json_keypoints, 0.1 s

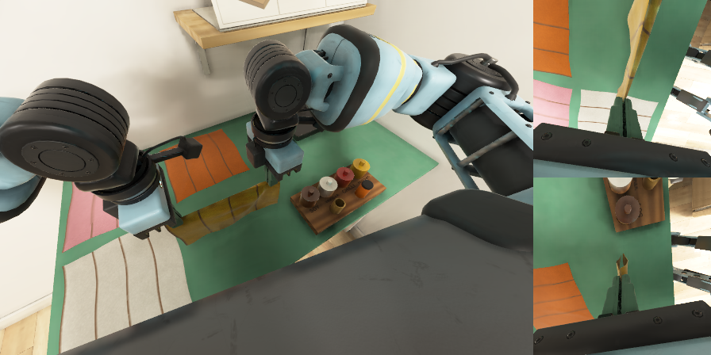R 406 -107 162, 0 0 -100, -98 -20 0, 2. L 376 97 163, 1 -1 -100, -99 -16 -1, 2. Base. Head -19 54. Camera 197 -24 480, 55 -19 -81, -32 -95 0
{"right": {"points": [406.5, -107.1, 282.4, 416.8, -104.6, 162.4, 395.2, -109.0, 162.5]}, "left": {"points": [375.7, 98.0, 283.5, 365.6, 95.6, 163.4, 387.3, 99.2, 163.5]}, "base": [0.0, 0.0, 0.000], "head": [-0.330, 0.948]}

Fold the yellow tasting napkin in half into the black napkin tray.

{"right": {"points": [409.2, -108.0, 282.4, 420.9, -105.8, 162.5, 398.4, -110.3, 162.4]}, "left": {"points": [378.9, 97.9, 283.5, 368.3, 95.5, 163.4, 390.9, 99.2, 163.5]}, "base": [0.1, -0.1, 0.000]}
